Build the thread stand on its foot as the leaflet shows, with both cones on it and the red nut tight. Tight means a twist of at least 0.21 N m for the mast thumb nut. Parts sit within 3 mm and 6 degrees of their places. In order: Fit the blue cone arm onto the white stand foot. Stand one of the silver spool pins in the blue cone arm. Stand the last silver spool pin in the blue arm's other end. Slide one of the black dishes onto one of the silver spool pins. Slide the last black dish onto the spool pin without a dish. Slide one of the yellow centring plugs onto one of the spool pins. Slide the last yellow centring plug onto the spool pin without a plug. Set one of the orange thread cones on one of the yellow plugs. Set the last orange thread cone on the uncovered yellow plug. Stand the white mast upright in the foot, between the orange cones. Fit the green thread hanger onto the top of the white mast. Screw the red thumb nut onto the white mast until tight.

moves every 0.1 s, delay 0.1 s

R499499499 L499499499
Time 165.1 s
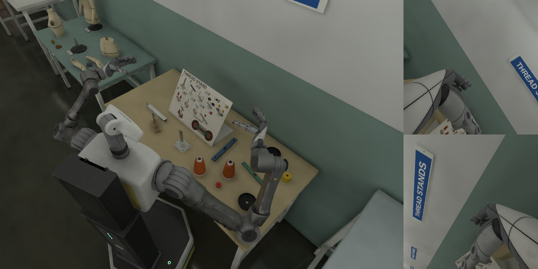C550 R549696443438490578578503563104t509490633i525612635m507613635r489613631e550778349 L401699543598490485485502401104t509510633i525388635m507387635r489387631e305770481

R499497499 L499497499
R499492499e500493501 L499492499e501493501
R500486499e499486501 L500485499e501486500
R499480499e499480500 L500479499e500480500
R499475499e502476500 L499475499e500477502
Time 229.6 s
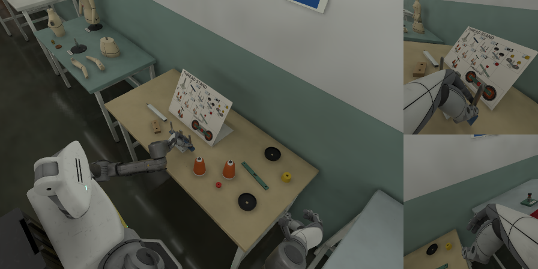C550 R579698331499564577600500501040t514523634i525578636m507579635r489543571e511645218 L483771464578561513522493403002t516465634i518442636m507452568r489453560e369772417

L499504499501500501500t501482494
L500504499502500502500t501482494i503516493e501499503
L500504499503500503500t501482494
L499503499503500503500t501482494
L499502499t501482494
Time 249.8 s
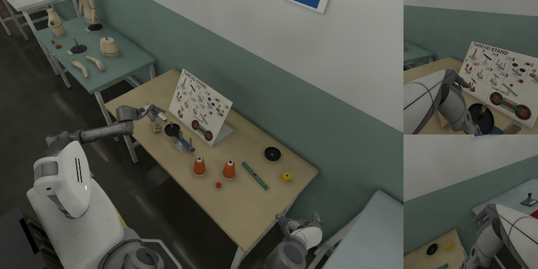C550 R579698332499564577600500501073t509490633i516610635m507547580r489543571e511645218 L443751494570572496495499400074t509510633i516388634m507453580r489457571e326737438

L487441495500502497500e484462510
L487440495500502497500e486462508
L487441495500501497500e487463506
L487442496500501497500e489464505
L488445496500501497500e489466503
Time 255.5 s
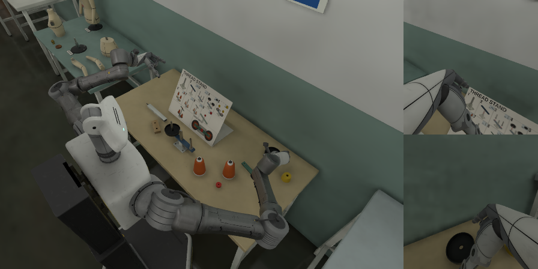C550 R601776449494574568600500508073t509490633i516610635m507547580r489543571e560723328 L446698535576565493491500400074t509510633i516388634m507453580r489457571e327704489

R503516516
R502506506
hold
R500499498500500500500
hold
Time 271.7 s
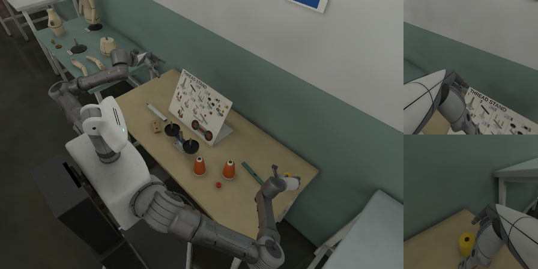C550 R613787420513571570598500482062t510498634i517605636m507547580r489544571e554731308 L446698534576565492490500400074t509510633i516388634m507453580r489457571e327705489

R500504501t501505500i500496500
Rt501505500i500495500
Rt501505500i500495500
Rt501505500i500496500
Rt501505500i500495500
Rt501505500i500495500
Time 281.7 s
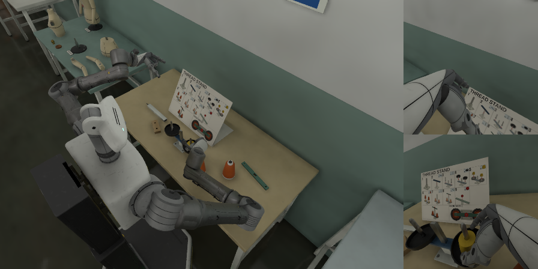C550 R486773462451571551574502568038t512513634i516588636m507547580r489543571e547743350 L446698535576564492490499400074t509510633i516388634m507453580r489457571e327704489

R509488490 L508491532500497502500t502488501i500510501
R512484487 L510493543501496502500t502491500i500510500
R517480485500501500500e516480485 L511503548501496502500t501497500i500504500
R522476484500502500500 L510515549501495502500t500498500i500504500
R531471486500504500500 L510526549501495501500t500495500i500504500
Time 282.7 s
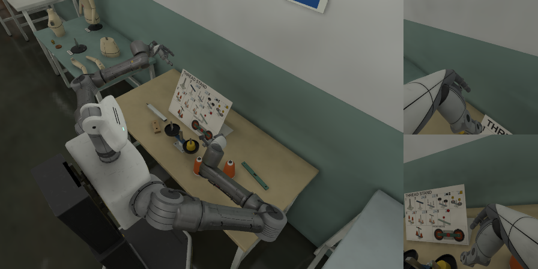C550 R513749451457570557581502559038t512513634i516588636m507547580r489543571e561721333 L455715581572569502503499400051t511495634i516403636m507453580r489457571e350706503

R543468476501508500500e508465464 L507546528501496501500
R542471470501508500500e503468459 L504552516
R542472466502508500500e499466455 L502557506
R542474465502508500500 L500560500
R542475464501508500500 L500562498
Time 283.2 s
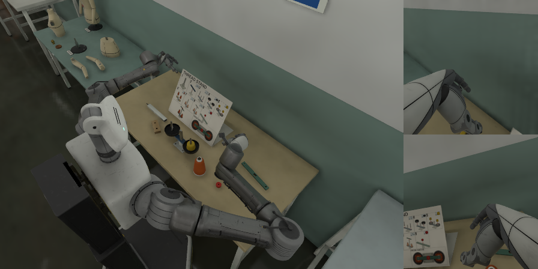C550 R537732438466568565589501546038t512513634i516588636m507547580r489543571e564702311 L459741595571571505508500400051t511495634i516403636m507453580r489457571e362720504

R542475464501508500500 L500561499
R542474465501508500500e485462460 L500559499
R542475465501509500500e483461464 L499555498
R542474464501509500500 L499541498
R541474464501508500500 L499526499
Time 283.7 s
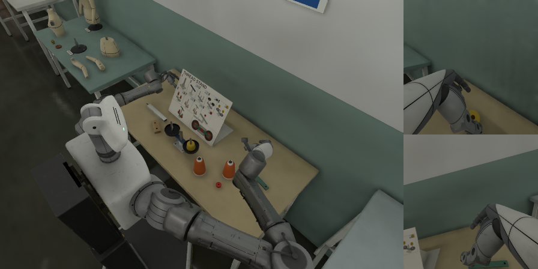C550 R561718420476567570595500531038t512513634i516588636m507547580r489543571e557682287 L459774595571571505508500400051t511495634i516403636m507453580r489457571e368736497

R539475462501508500500 L500511499
R536477459501509500500 L500503499
R530479454501509500500
R526481450501510500500
R522483449501510500500
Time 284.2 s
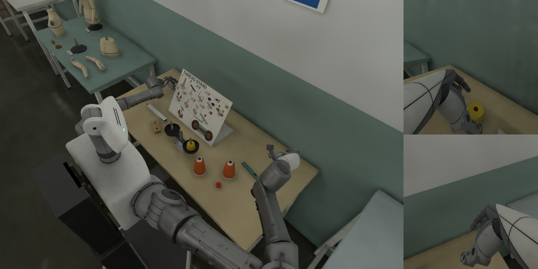C550 R581706398488565575599500516038t512513634i516588636m507547580r489543571e541663270 L459781595571571506508500400051t511495634i516403636m507453580r489457571e371740496

R519484453501509500500
R514489464501507500500
R509493476500504500500
R504497488
R501499496
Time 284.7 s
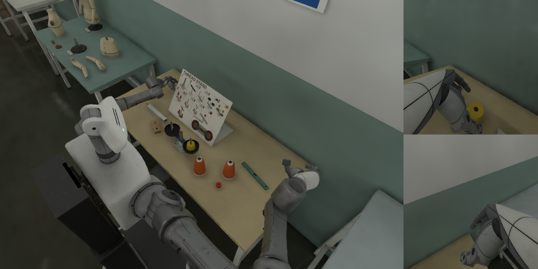C550 R591698377498564577600501502038t512513634i516588636m507547580r489543571e525647262 L459781595571571506508500400051t511495634i516403636m507453580r489457571e371740496

hold
L499499499
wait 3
R498500500
hold
hold
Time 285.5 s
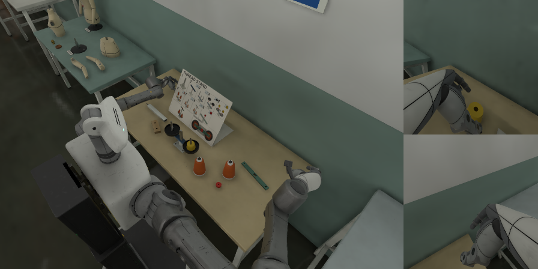C550 R591699376498564576600501502038t512513634i516588636m507547580r489543571e524647262 L459781595571571506508500400051t511495634i516403636m507453580r489457571e371740496

hold
L501503500t501498500i500503500
L503508500t501496500i500504500
L505513499i500504500
L506515499t501496500i500504500
L505513500t501496500i500505500
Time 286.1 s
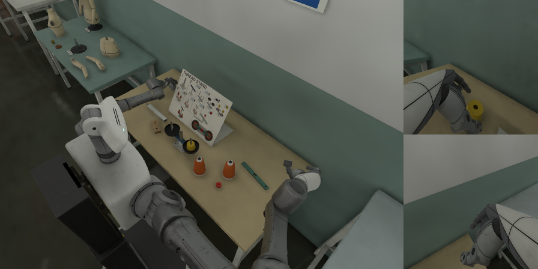C550 R591699376498564576600501502038t512513634i516588636m507547580r489543571e524647262 L460784595571571506508500400047t511493634i516406636m507453580r489457571e373742495

L504509500i500505500
L502505499t501497500i500505500
L500501499t501497500i500505500
Li500505500
Lt501498500i500505500
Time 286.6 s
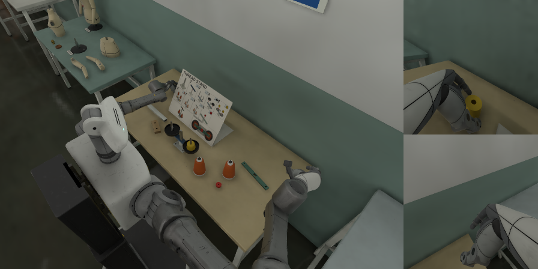C550 R591699376498564576600501502038t512513634i516588636m507547580r489543571e524647262 L462789595571571506508500400038t512487634i516414636m507453580r489457571e377744495

Lt501498500i500505500
Li500505500
Lt501497500i500505500
Lt501496500i500505500
Lt501496500i500506500
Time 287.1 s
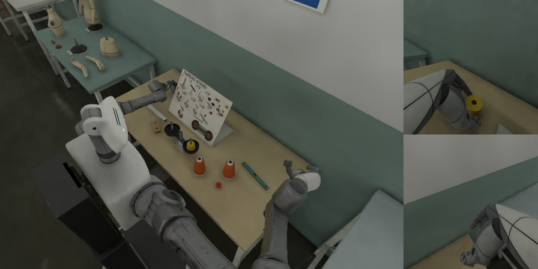C550 R591699376498564576600501502038t512513634i516588636m507547580r489543571e524647262 L462789595571571506508500400032t513485634i517421636m507453580r489457571e377744495

Lt501496500i500506500
Lt500498500i500503499
Lt501491499i501509498m500500498r500500498
Lt501484498i501514496m500500496r500500497
Lt501482497i502516496r500500497
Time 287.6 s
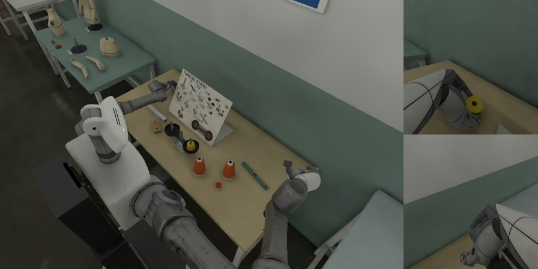C550 R591699376498564576600501502038t512513634i516588636m507547580r489543571e524647262 L462789595571571506508500400027t513482634i517426635m507453580r489457571e377744495

Lt501481496i502518495m500500497r500500497
Lt501481496m500500497r500500497
Lt501481497m500500497r500500497
L499496499t501482497m500500497r500499497
L499491499t501482497m500500497r500499497e498494503
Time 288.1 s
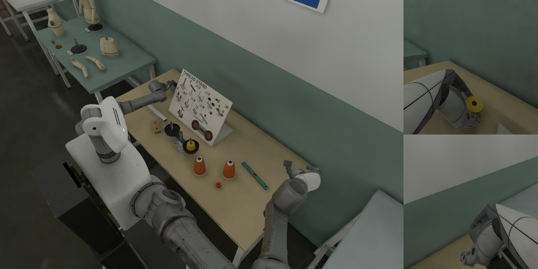C550 R591699376498564576600501502038t512513634i516588636m507547580r489543571e524647262 L462789595570571506508500400025t514480634i516426635m507453574r489457566e377744495

L499483500t501481496m500500497r500499497e495491505
L500474499t501481496m500500497r500499497e493490506
L500464499t501481496m500499497e490486507
L499455499t501482496r500499498
L499451499t501482496r500498499
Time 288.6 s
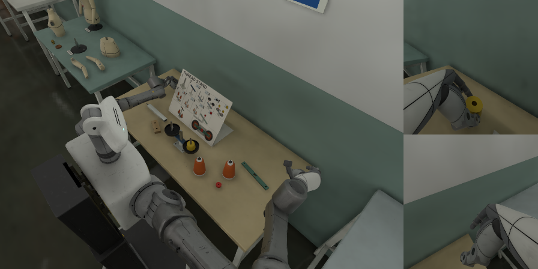C550 R591699377498564576600501502038t512513634i516588636m507547580r489543571e524647262 L462778595571571506509500400025t514480634i516426635m507452569r489455561e373739497

L500452499t501482496
L500463499t501482497
L500476499t501482497
L499488500t501482497
Lt501481496
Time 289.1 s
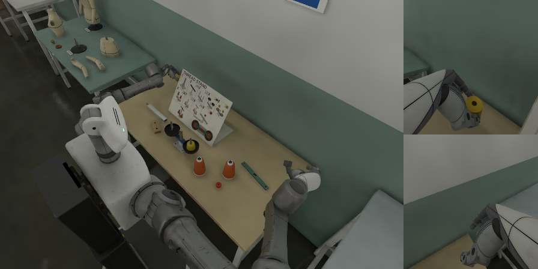C550 R591699376498564576600501502038t512513634i516588636m507547580r489543571e524647262 L462758595570571506509500400026t514480634i516426635m507452568r489453560e368730501

L499499499t500481496
Lt500481496
Lt500482497 B499500500
Lt500482497 B492500500
Lt500481497 B478500500
Lt500481496 B462500500
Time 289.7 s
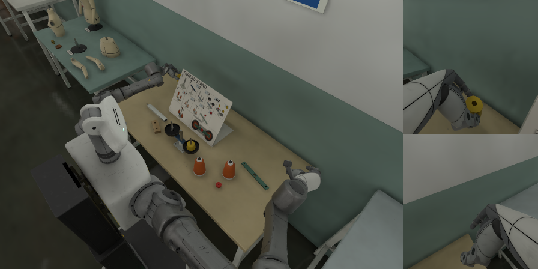C550 R591699376498565576600501502038t512513634i516588636m507547580r489543571e523647261 L462757594570571506508500400026t513480634i516426635m507452568r489453560e367730500

R494496494 Lt500481496 B451499500
Lt500481496 B445499500
Lt500482496 B444499500
Lt500482496 B449500500
Lt500482496 B458500500
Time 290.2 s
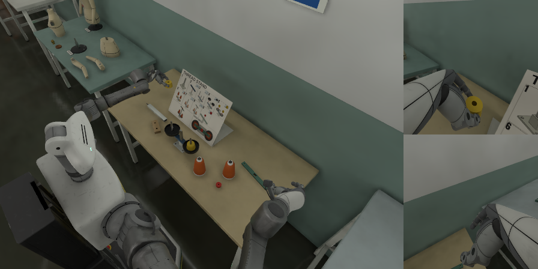C550 R571698357499564577600500502038t512513634i516588636m507547580r489543571e504646243 L442756576571570506508500400026t514480634i516426635m507452568r489453560e348730483

Lt500481496 B472500500
Lt500481496 B487500500
Lt500482497
Lt500482497
Lt500482496
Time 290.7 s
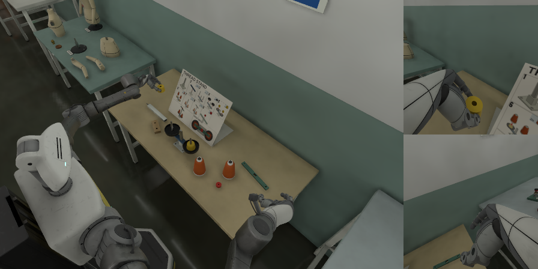C550 R562698349498564577600501502038t512513634i516588636m507547580r489543571e496647235 L433757567571571506508500400026t514480634i516426635m507452568r489453560e339730474

Lt499481496
Lt499481496
Lt499481496
Lt499482496
Lt499482496
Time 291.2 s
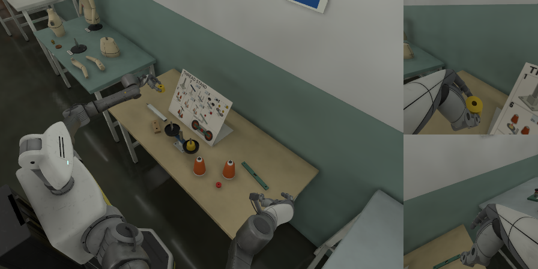C550 R562698349499564576600500502038t512513634i516588636m507547580r489543571e495646235 L433757567571571506508500400026t514480634i516426635m507452568r489453560e338730474

Lt499482496
L499498498t499481497
L501497494t499481497
L504496487t499481497
L508495474500501500500t499481496
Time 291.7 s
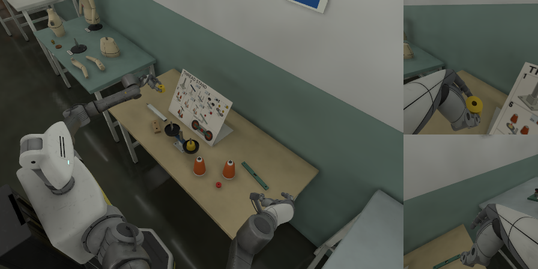C550 R562699349498564576600501502038t512513634i516588636m507547580r489543571e495647235 L433757567570571506508500400026t514480634i516426635m507452568r489453560e338730474

L512493461500502500500t499481496
L514493452500503500500t499481496
L515493448500503500500t499481496
L515494447500503500500t499481496e491510491
L516494446500504500500t499481496
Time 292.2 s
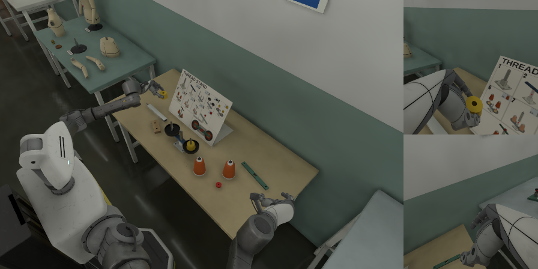C550 R562699349498564576600501502038t512513634i516588636m507547580r489543571e495647235 L440754546570571504506500400026t514480634i516426635m507452568r489453560e333736469

L516494445499504500500t498482496
L516494445499503499500t498482496
L515493446499503499500t498481496e504511493
L515493446499504500500t498481496e506509495
L515494448500504500500t498481496e509510496
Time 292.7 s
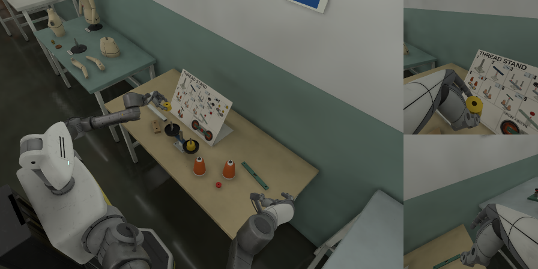C550 R562699349498564576600501502038t512513634i516588636m507547580r489543571e495647235 L448750517571570501501500400026t514480634i516426635m507452568r489453560e332743464

L514495452500503500500t498481496
L511496463t498481496
L507497476499502500500t498481496
L503498488t498481496
Lt498481496
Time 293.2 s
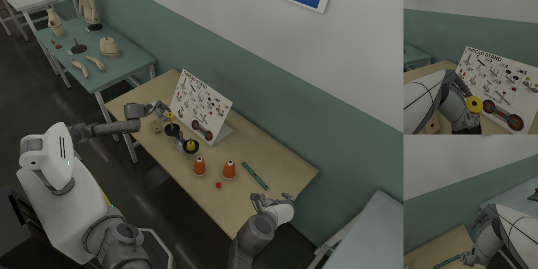C550 R563699349498564577600501502038t512513634i516588636m507547580r489543571e495647235 L455748495571571498497500400026t514480634i516426635m507452568r489453560e337748461

L499499499500501500500t498481496
Lt498481496
Lt498481496
Lt498481496
Lt497481496
Lt497481496
Lt497481496
Lt497481496
L499501501t497481496
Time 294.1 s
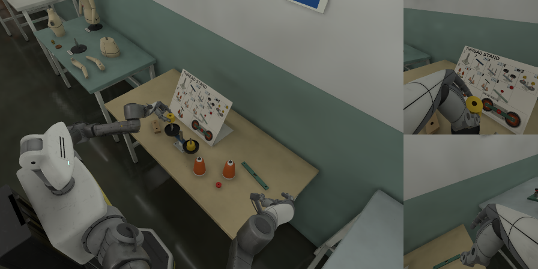C550 R562699349498564576600501502038t512513634i516588636m507547580r489543571e495647235 L455748494571571497496500400026t514480634i516426635m507452568r489453560e337748461

L499503502t497481496
L498506502500500499500t497481496
L498509502t497481496
L498510502500500499500t497481496
L498510501t497481496i503518495
